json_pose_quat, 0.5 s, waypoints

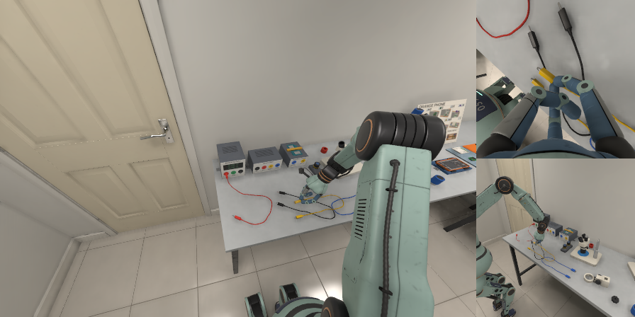R 392 -203 811, -3 42 -91, 6 -90 -42, 13, tips 0 27 98, 3 3 144, -12 4 147. Base. Camera 54 192 1498, 70 -16 -70, -22 -98 0
{"arm": {"position": [0.392, -0.203, 0.811], "rotation": [0.216, -0.976, -0.033, 0.006], "gripper": 0.013, "thumb": [0.000, 0.027, 0.098], "index": [0.003, 0.003, 0.144], "middle": [-0.012, 0.004, 0.147]}, "base": [0.000, 0.000, 0.000]}

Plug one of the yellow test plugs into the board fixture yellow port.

{"arm": {"position": [0.425, -0.245, 0.859], "rotation": [0.210, -0.951, 0.223, -0.050], "gripper": 0.009, "index": [-0.005, 0.002, 0.140], "middle": [-0.005, 0.003, 0.145]}}
